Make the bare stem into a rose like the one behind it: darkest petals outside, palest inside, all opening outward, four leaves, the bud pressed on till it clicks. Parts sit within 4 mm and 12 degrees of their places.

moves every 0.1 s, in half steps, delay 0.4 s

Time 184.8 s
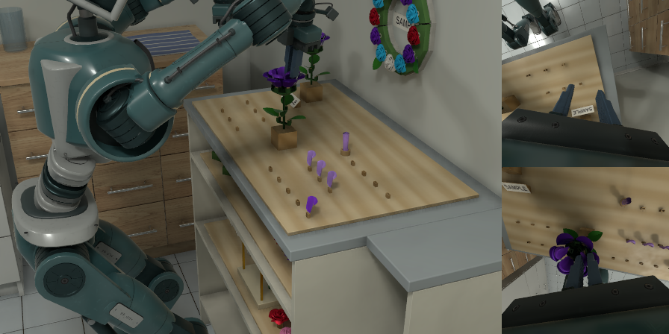C526 R519624622489598514562517424009e501569543 L477632704500600500518500598041e410605720

hold
R500484498500498500500
R503468488500496500500
R505464458500486500500
R508476422500476500506e497496436
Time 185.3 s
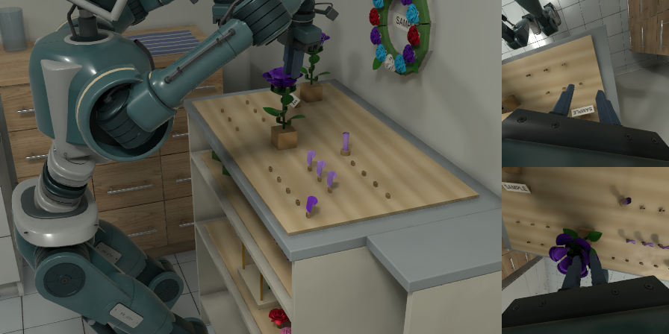C526 R519624622489598514562517424017e501569543 L477632703500600500518500598041e410605720

R510498396500466500500e499506410
R509518384500458500500
R509534380500454500500
R509542382500452500500
R509546384498450500500
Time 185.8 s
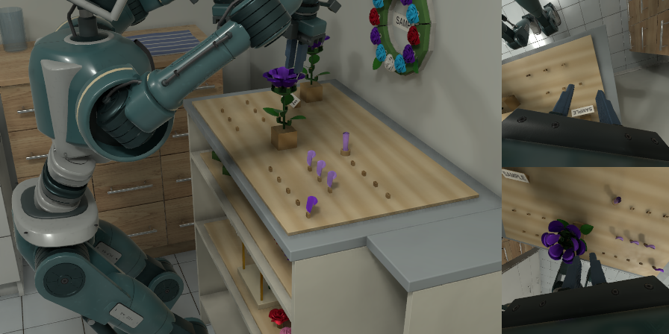C526 R520618608487598512574518435023e500568531 L477632703500600500518500598041e410605720

R509548386498448500500e488544419
R511554388498446500500e484544423
R510558390498448500500e482548426
R510564392498450500500e477550430
R510568396498452500500
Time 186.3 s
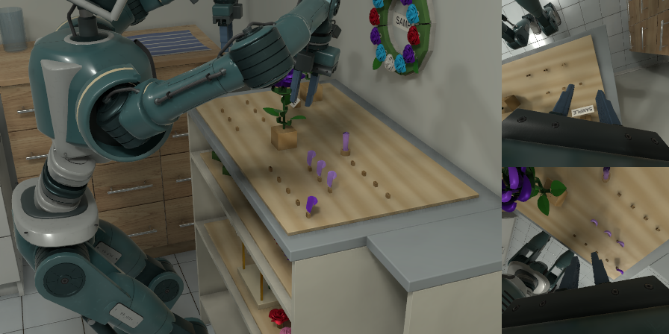C526 R522627580483598506593518468023e500577510 L477632704500600500518500598041e410605720

R509574406498456502500
R508578416498460502500
R507572440500470500500
R505558466500480500500
R503536486500488500500
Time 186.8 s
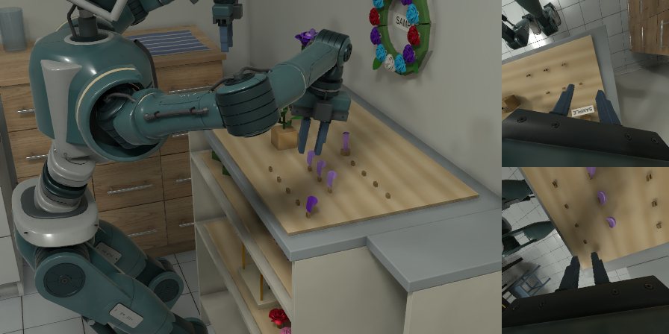C526 R524644552482598498598518512023e495590491 L477632703500600500518500598041e410605720

R500516498
hold
R500500500
hold
hold
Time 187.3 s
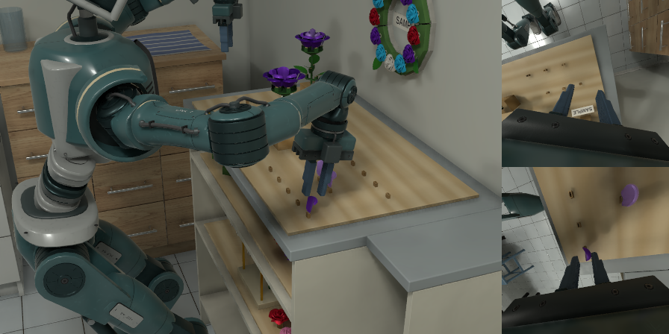C526 R525659541482598494593519532023e491599483 L478632704500600500518500598041e410605720

R500512500
R500524500498500502500
R500524500
R502512502
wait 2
R500500500500500500485
